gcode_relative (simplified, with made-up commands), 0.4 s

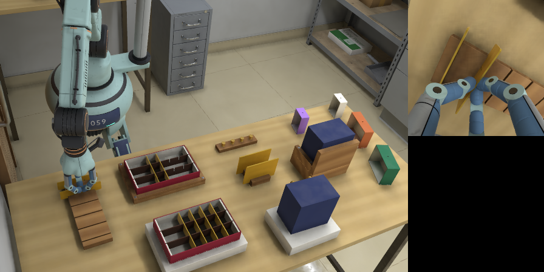R 444 -179 44, 1 -1 -100, 100 -2 1, 0, tips 0 -8 147, 6 4 146, -6 5 146. Camera 1320 -321 1067, -63 38 -68, 44 89 10

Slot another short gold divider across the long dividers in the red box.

G91 G1 X-0.5 Y9.9 Z48.8 A-0.1 B0.3 C3.0 S0.0
